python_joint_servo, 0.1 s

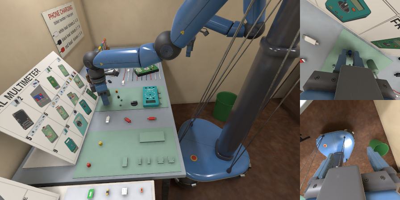R joints 10 -26 131 0 -105 -10, 266 -250 99, 0 0 -100, 0 -100 0, 94. L joints 10 29 55 0 -84 36, 592 309 25, 0 0 -100, 72 -69 0, 22. Torso joints 756. Base. Camera 153 751 509, 30 -70 -65, -93 -36 -4
right.servo_j([0.177, -0.461, 2.292, -0.005, -1.830, -0.176])
right.gripper.move(0.094)
left.servo_j([0.181, 0.507, 0.959, 0.003, -1.466, 0.621])
left.gripper.move(0.022)
torso.move(0.756)
base.move(0.000, 0.000, 0.000)

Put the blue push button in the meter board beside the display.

left.servo_j([0.182, 0.511, 0.942, 0.003, -1.452, 0.621])
